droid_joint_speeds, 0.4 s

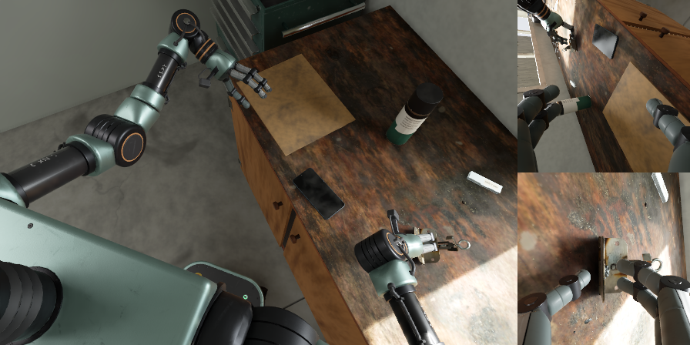R joints -32 67 125 8 -76 110, 395 -518 49, 42 -54 -73, 25 -70 67, 29, tips 0 -24 145, 12 22 147, -12 22 146. L joints 49 -7 53 -125 104 96, 602 -17 166, -19 -82 -53, 12 52 -85, 99, tips 0 58 146, 12 -58 147, -12 -58 147. Torso joints 789. Camera 125 -215 829, 38 15 -91, 34 -94 -2

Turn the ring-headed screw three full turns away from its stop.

[0.19, 0.16, 0.24, 0.23, -0.31, 0.03, 0.22, 0.000, -0.068, 0.001, 0.000, 0.068, 0.001, 0.000, 0.069, 0.001, 0.00, 0.00, 0.01, 0.00, 0.00, 0.00, 0.21, 0.000, 0.000, 0.000, 0.000, 0.000, 0.000, 0.000, 0.000, 0.000, 0.000]
